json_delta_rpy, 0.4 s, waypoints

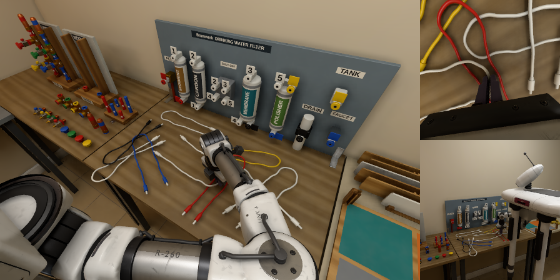R 645 -85 33, 10 -4 -99, -31 -95 1, 5. Base. Camera 294 -296 684, 57 39 -72, 54 -84 -4

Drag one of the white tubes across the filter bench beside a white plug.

{"arm": {"position": {"x": -11.8, "y": -33.1, "z": -14.6}, "rotation": {"roll": -0.2, "pitch": 0.1, "yaw": 0.0}, "grip": 0.00}, "base": {"forward": 0.1, "left": 0.1, "turn_left": 0.0}}
